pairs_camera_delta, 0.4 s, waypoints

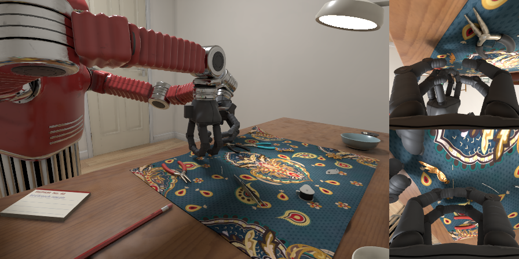R 22 67 566, -2 97 25, 41 24 -88, 0, tips 18 -5 130, 18 5 131, -18 5 130, -18 -5 131. L 63 32 633, -18 84 -51, 97 8 -22, 25, tips 18 21 131, 18 -21 130, -18 -21 131, -18 21 130. Camera 222, 2 -97 -25

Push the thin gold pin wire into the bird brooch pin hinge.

R: position x=-1 y=+1 z=-3 thumb thumb_x=+0 thumb_y=-4 thumb_z=+0 index index_x=+0 index_y=+3 index_z=-1 middle middle_x=+0 middle_y=+4 middle_z=+0 ring ring_x=+0 ring_y=-3 ring_z=-1 | L: position x=+0 y=+0 z=+0 rotation rx=+0.7 ry=-0.6 rz=-0.2 grip=-3 thumb thumb_x=+0 thumb_y=-2 thumb_z=+0 index index_x=+0 index_y=+1 index_z=+0 middle middle_x=+0 middle_y=+2 middle_z=+0 ring ring_x=+0 ring_y=-2 ring_z=+0
